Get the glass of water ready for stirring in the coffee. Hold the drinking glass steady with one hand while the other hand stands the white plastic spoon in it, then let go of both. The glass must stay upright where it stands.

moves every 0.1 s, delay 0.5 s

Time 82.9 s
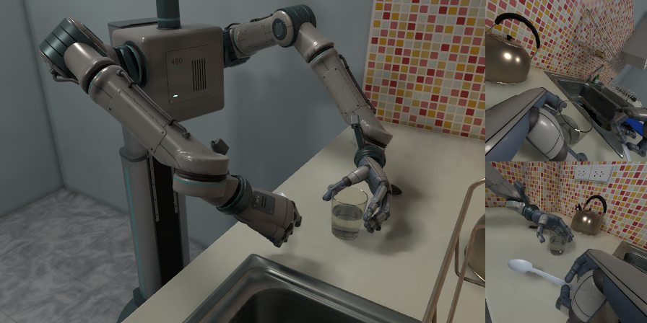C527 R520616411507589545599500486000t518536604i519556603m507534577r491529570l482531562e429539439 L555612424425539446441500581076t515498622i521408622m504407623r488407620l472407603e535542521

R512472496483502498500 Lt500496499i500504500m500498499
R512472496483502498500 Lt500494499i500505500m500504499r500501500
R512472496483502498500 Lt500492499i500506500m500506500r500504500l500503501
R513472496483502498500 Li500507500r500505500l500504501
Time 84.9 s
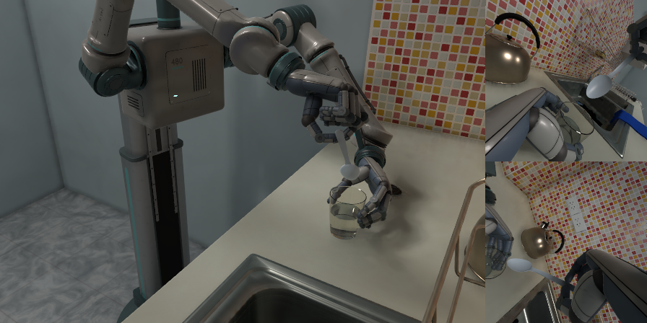C527 R545571406518582445595471489000t517536604i519556603m507534577r491529570l482531562e446505477 L555612424425539446441500581058t516490623i521416623m504418623r487421619l473422607e535542521

R500522511
R504524510
R504523507
R503520505
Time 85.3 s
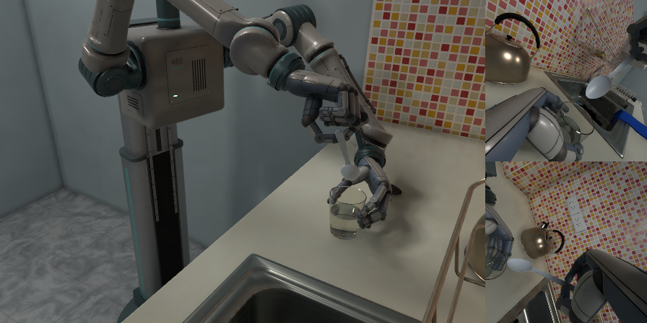C527 R545572406519582445595471489000t517536604i519556603m507534577r491529570l482531562e446505478 L555612424425539446441500581058t515490623i521416623m504418623r487420620l473422607e535542521

R502516504
R502514503
R502513502
R501514502
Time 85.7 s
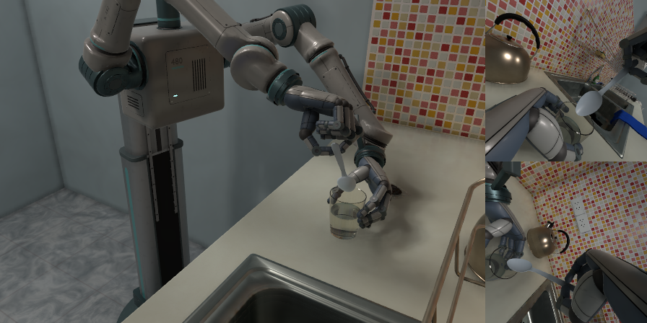C527 R545582410518580442595470489000t517536604i519556603m507534577r491529570l482531562e452506481 L555612424425539446441500581058t515490623i521416623m504418623r487420620l473422607e535542521

R501515502
R501514502
R501513502
R501513502 Lt501491498i500508500m500507499r500502499l500503500
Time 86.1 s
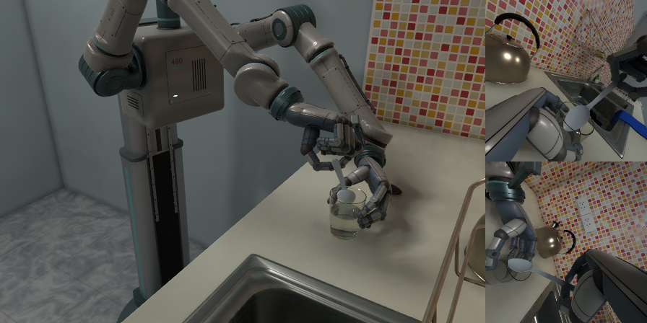C527 R546588412518580442595470489000t517536604i519556603m507534577r491529570l482531562e455508481 L555612424425539446441500581058t515490623i521416623m504418623r487420620l473422607e535542521

R501508501
hold
R500500500
hold
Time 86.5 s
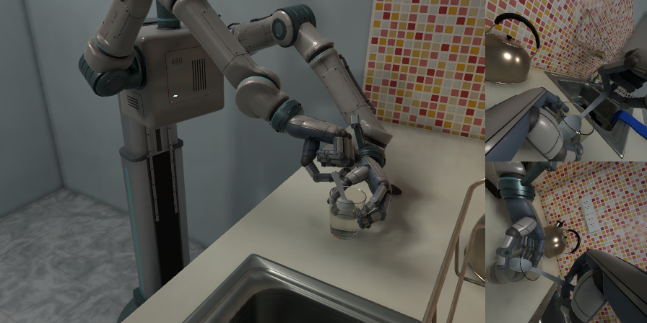C527 R546594413518580443595470489000t517536604i519556603m507534577r491529570l482531562e457510480 L555612424425539446441500581058t515490623i521416623m504418623r487420620l473422607e535542521

Ri500498499m500500501r500501500
Ri500499500r500501500
Rt500499500i500501500m500500499r500500499l500500499
Rt500496500i499503500m500500499r500499499l500500499
